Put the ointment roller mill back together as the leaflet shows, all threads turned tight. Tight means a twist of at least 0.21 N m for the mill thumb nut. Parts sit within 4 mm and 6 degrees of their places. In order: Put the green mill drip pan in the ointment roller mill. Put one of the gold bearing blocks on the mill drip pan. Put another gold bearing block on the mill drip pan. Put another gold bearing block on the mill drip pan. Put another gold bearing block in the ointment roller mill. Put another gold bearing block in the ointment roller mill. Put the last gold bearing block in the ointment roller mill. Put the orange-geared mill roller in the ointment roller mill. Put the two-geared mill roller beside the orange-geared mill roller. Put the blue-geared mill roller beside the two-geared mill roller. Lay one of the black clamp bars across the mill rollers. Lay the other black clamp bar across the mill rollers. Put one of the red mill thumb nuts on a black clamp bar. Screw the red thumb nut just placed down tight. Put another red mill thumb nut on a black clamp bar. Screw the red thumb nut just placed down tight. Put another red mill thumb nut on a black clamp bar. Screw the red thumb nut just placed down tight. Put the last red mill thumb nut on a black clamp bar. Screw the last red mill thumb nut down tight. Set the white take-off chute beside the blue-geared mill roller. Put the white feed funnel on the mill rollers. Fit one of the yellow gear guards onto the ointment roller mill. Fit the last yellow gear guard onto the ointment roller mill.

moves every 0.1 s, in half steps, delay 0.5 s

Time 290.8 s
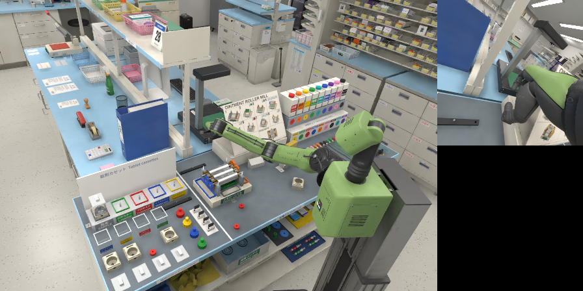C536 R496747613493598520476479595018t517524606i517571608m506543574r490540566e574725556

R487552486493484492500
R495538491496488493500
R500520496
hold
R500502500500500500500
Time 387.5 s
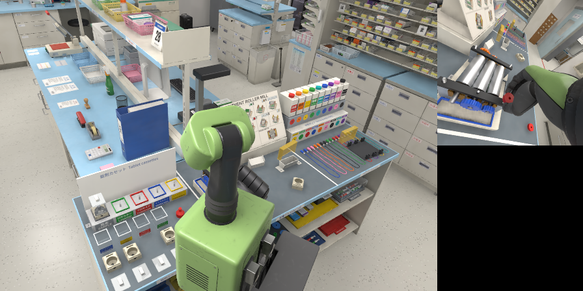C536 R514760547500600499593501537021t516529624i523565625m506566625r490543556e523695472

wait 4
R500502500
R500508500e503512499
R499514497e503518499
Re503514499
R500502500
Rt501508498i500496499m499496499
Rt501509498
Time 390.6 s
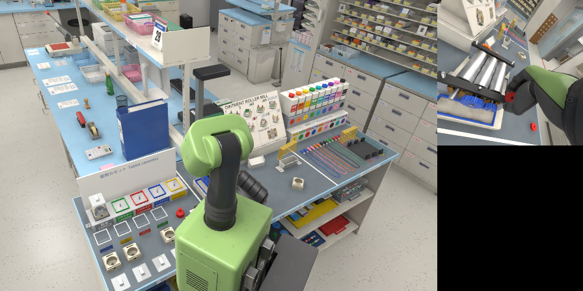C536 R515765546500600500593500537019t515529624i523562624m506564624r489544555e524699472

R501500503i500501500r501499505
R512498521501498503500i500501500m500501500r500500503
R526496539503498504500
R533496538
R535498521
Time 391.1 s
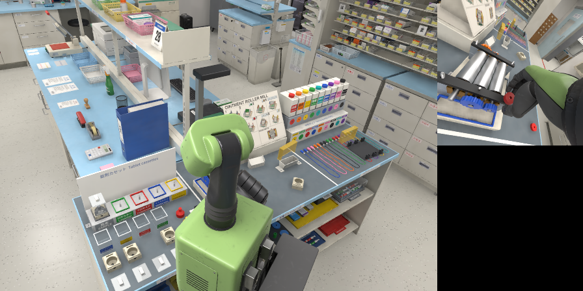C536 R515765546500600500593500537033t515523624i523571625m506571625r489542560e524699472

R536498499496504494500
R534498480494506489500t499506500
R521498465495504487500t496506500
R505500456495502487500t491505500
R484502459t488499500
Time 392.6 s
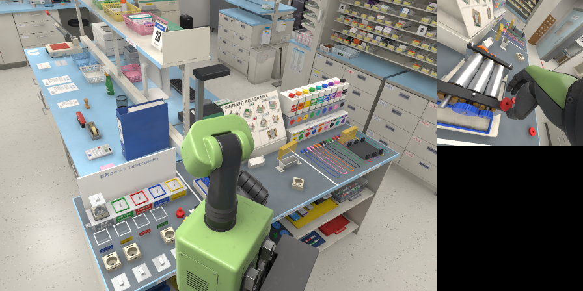C536 R518764549499600500593501538042t505515624i524572625m506572625r490541565e522696474

R504500458494504489500t494509499
R486502460496500494500t488505500
R470502470500496500500t486496501
R459504489502494505500t487489502
R457506511502494510500t489483503
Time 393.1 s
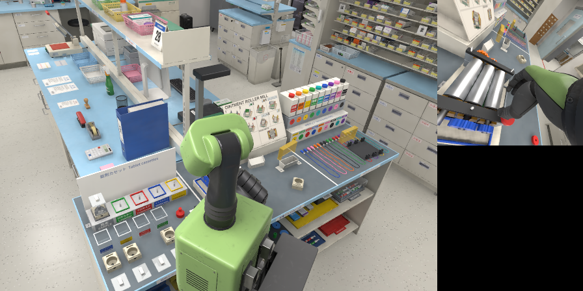C536 R523764552501600499593499536042t524515625i524572625m506572625r490541565e524695475

R467508529504494511500t495478504
R479506536506494511500t501473505
R495506531t508469506
R505506522502498501500t514468506
R512504503498502495500t519469505
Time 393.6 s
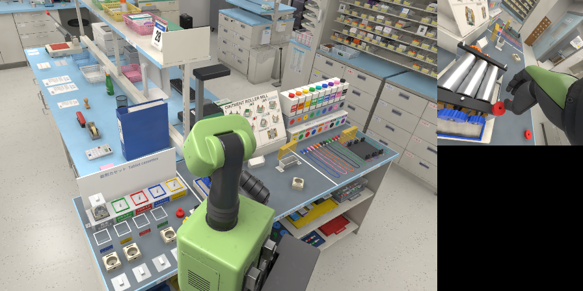C536 R522764546504600499594497535018t511539620i524572625m506572625r490541565e525698472

R510504483495506491500t520471503
R504506462496506489500t517474501
R493504453496504489500t511476500
R475506455498502495500t503477500
R460508468500498500500t498475501
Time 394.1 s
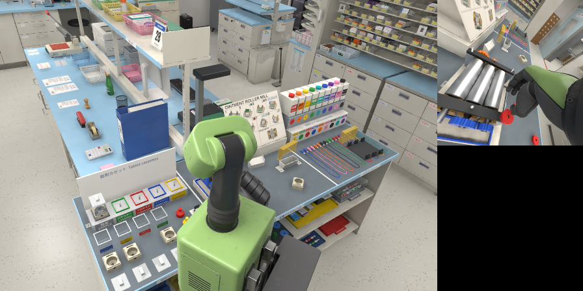C536 R523764553499600501592501539027t500530621i524572625m506572625r490541565e523695475

R450510485501494507500t493471502
R449510500502492510500t490466502
R464510510502492510500t484467501
R494500528505494509500t485501500e484476510
R524500529t490519500
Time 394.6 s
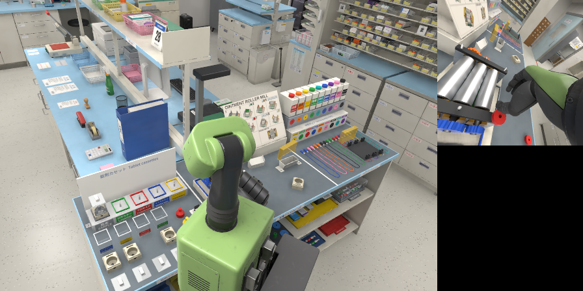C536 R525763548506600498594495534031t532526623i524572625m506572625r490541565e527699473

R539502521500500500500t495523500
R536502499498504495500
R527496480494506490500t498512499
R514496465493504488500t495510499
R503498457494502489500t491506499
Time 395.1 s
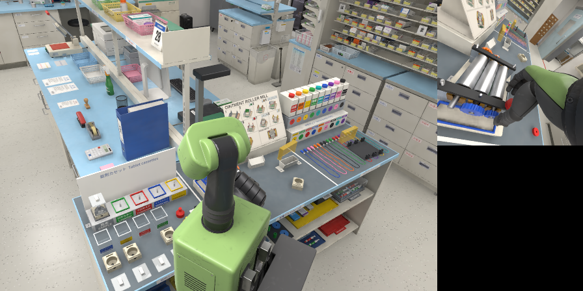C536 R517765551498600501592501538057t518501625i524572625m506572625r490541565e522696475

R484502459498500495500t488499500
R467504471502496501500t490493501
R458504496504496506500t494490502
R461504517504496511500t498487502
R477504531504496511500t503487502
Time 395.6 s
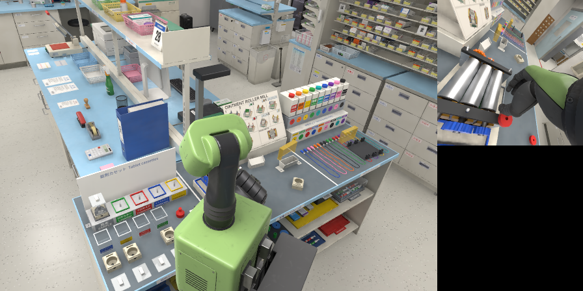C536 R525764551503600498594497535032t523526624i524572625m506572625r490541565e525696475

R493502539504496511500t510491502
R515502534504498506500t513498501
R530500521502500501500t511504501
R536498499498502495500t507507500
R534496480495506491500t503508500
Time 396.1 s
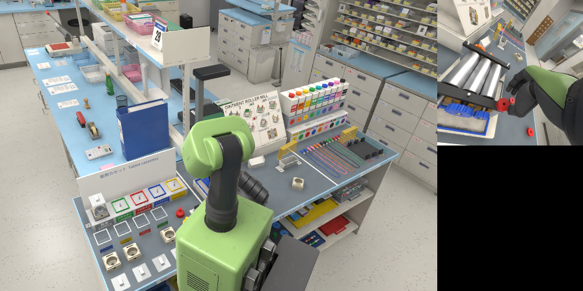C536 R519765546502600499593498536032t503525623i524572625m506572625r490541565e525699472

R521498466494506489500t498509499
R504498458494504489500t494508499
R483500461498500495500
R465502470500496500500t489495501
R458504491502494505500t488488502
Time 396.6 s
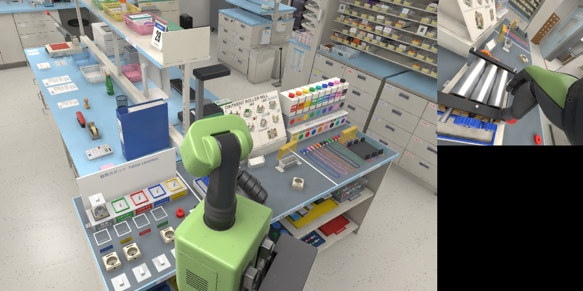C536 R522765553499600500593501538044t520513625i524572625m506572625r490541565e523695475

R458506509502494510500t489482503
R464506512503496508500t495477504
Rt501472505
R476504500t504467506
Rt506464506
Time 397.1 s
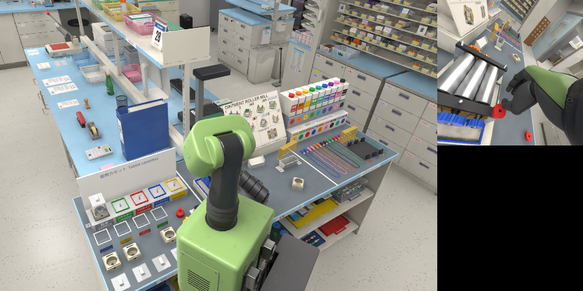C536 R524764546506600498594495534021t520537621i524572625m506572625r490541565e527699472

Rt510464505
Rt518478501
R500502500t508506500
R500500496498494499500t503516500
R491500491496486500500t499518500
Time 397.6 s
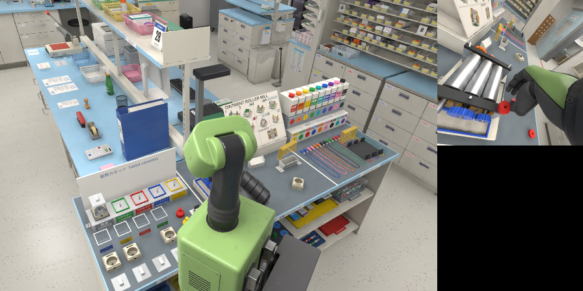C536 R521764548502600499593499536021t503537619i524572625m506572625r490541565e525699473

R486500493491476496500t499511500
R489500499487470494500
R494500504488466492500
R496500503490464493500
R498500499491464491500
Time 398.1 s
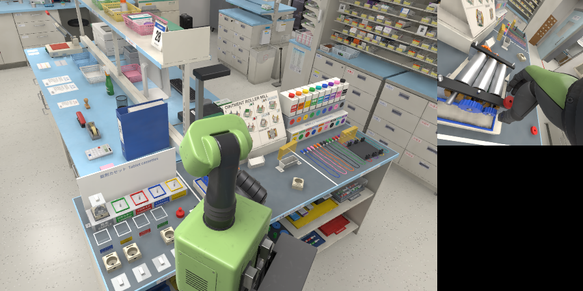C536 R516765548501600499592499539047t516510625i524572625m506572625r490541565e524699472

R496500498491464491500
R494500499491464491500
R496500500491466491500
R497500501493468490500
R497500501495470491500
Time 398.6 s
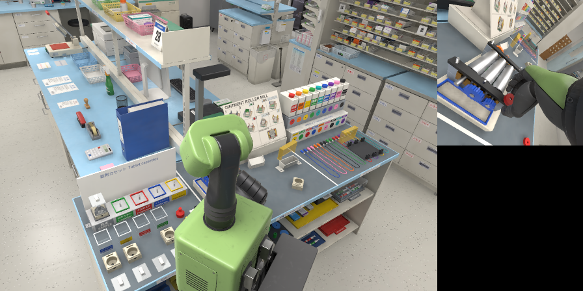C536 R515765547509599490576499565036t516521625i524572625m506572625r490541565e527701470

R498500499498480495500
hold
hold
Rt499504500i500496500m500495500
Rt499512500i500488500m500488500
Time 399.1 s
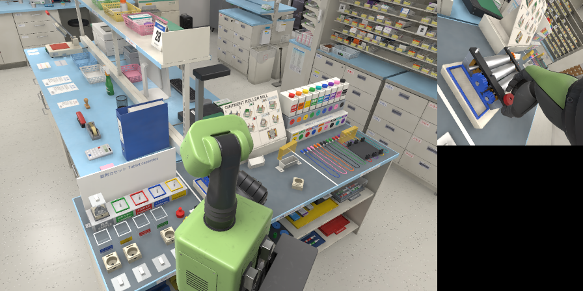C536 R515765547520597488555500584036t516521625i524572625m506572625r490541565e530703469

Rt500512500i500488500m500488500
Rt500504499i500498499m500498499
Rt501513496i499497498m500495497r500500499
Rt502524491i498492496m499490494r500500497
Rt503530488i498487496m499485494
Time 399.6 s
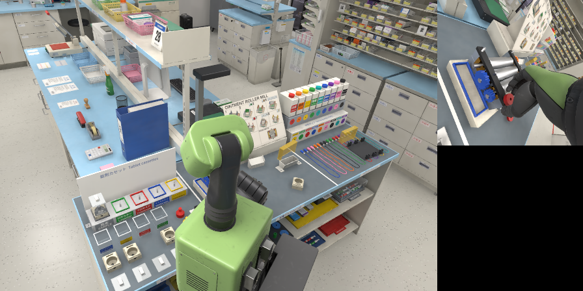C536 R514765547523597489547499588033t515523625i524570625m506570626r490541565e532703469

Rm499486494r500500497
R500498500500502500500t502529489i499486496m500484494r500500497
R502500501501508503500
R502500501502514505500r500500497
R500500500503522508500t501529488m499485493r500501497
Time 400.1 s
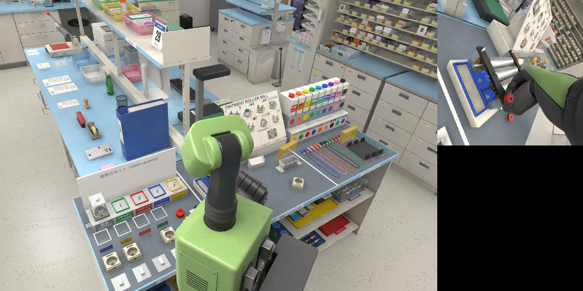C536 R514765546523597488547499588020t515530624i523564625m506565625r490541564e532703469

R502500501505530509500t501526490i498490497m499486494
R503500499507534510500t502520493i498494498m499489495r500501498
R503498499507534508500r500501498
R503498499507532508500
R503500499509532509500i499493498r500501499
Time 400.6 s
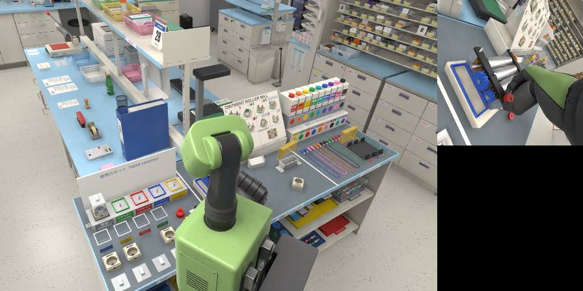C536 R514765546521597488552499585018t516530624i524562625m507564625r490541560e531703469

R502500496509534509500
R502498496510532507500
R502500496512532508500
R502500496512532508500t502523492i498490497m499487495
R500498496513532506500t502520493i499492497m499489496
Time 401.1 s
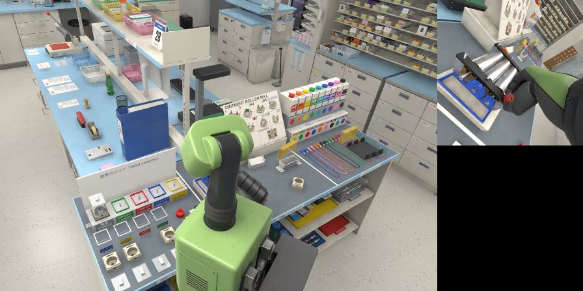C536 R515765547509599490576500565019t515530624i523563625m507564625r490542556e526701471

R500500496514532507500
R500500496514530507500t502523492i499490497m499488496
R500500496515530505500t502522492i499492497
R500500496514526504500t501520493m500489496
R499500497511520505500t502523492i498491497m500488496
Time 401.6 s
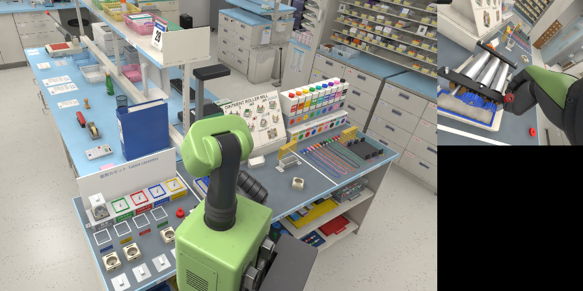C536 R515765547500600499592500539019t515530624i523563625m507564625r490543556e524700472

R499500497505512503500t502526490i498490497m499486495
Rt502525491i498491497m499487495
Rt502522492i498492497m499488496
Rt502525491i498490496m500487495
Rt502520493i498492497m500490496
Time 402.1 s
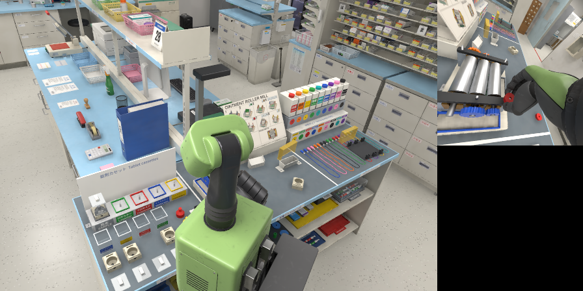C536 R515765546497599512599501515018t515530624i524562625m506564625r490543556e523700471

Rt500507498i500497499m500496499
Rt500499500i500501500m500501500
Rt500498500i500502500m500502500
Rt500497500i500503500m500503500
Rt499496500i500504500m500504500
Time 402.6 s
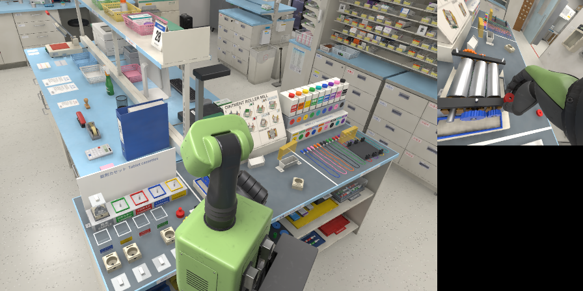C536 R515765546497599514599502510019t515530624i524563625m506564624r490543556e522700471

Rt499493500i500508500m500507500r500498504
Rt500495500i500506500m500505500r500497506
Rr500497507
Rr500499506
hold
hold
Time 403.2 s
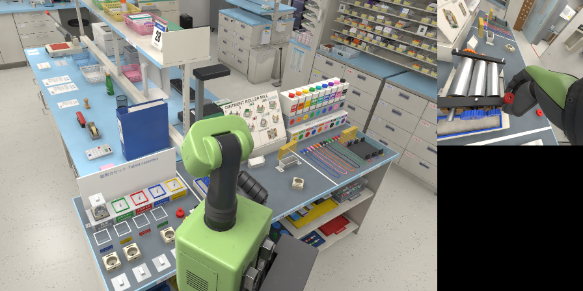C536 R515765546497599514599502510027t515525624i524567625m506569625r490543556e522700471

Rr500501501
hold
Rr500500501
R498498499500498500500
R498498499498492499500
R500500500495486497500
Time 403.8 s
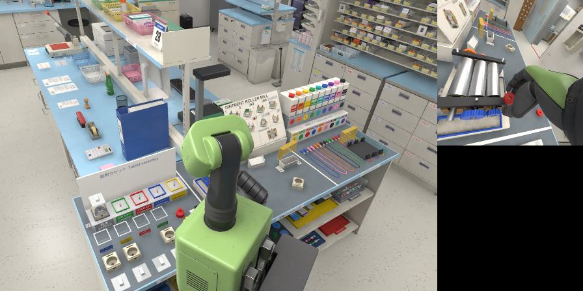C536 R515765546497599514599502510036t515521624i524572625m506573625r490540566e522700471

R501500503488478497500
R501500503485474495500
R499500502485472495500
R500500504488474497500
R511500523494482499500
R524502538500490504500
R532500535
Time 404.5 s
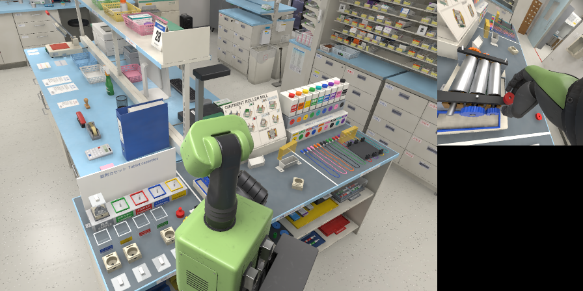C536 R515765546497600509598501520036t515521624i524572625m506573625r490540566e523700471

R535500519500500500500m500500501
R536498499498504495500t499504500
R530498479496506489500t497504500
R519498465494506489500
R503500457494502489500t491502500
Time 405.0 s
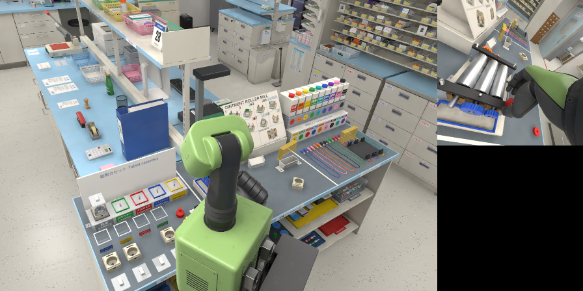C536 R517765551498600501592502538038t515520624i524572625m506573625r490540566e522697474

R483502461t489496500
R467504471500498500500t489491501
R459504494504496506500t494487501
R460504514504496511500t499486502
R477504531506496511500t504487501
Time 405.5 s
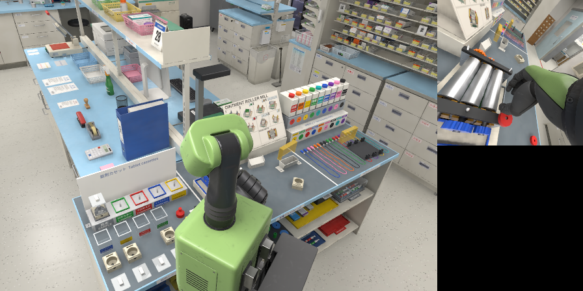C536 R525765551503600499594498535031t523526624i524572625m506573626r490540566e525696474

R497502540507496510500t508493501
R518500533t509499501
R529498518t507503500
R535498496496504494500t505506500
R532498480494506490500t502508500
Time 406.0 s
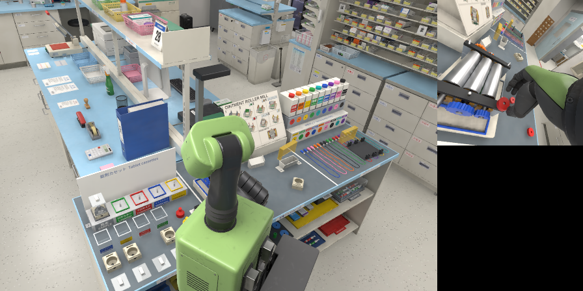C536 R519765546502600499593498537036t505522623i524572625m506573626r490540566e525699472

R520498467494506489500t497509499
R504500458494504489500t493509499
R488502459496500494500t487505499
R471504469500496500500t484497501
R458506487502494505500t485489502
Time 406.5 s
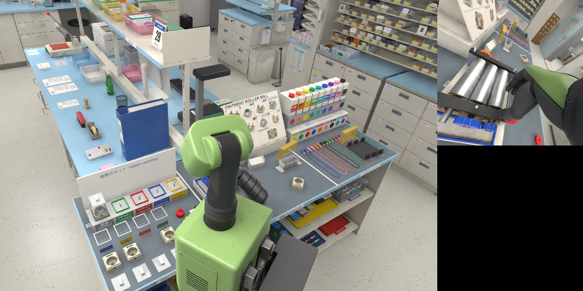C536 R523765552500600500593500537045t522513625i524572625m506573626r490540566e524696475

R455508506502492510500t488484503
R455506508501488507500t495479504
R457504502498484504500t501475505
R466502497494476499500t506476504
R487500499489472495500t510492502
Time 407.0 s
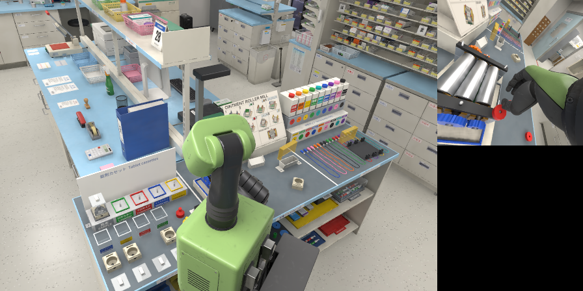C536 R524764546505600498594496534022t519536621i524572625m506573626r490540566e527699472

R499500497488470492500t508504501
R503498499490468493500t507508500
R502500501490468493500
R499500502491468491500t501504499
R495500502493468492500
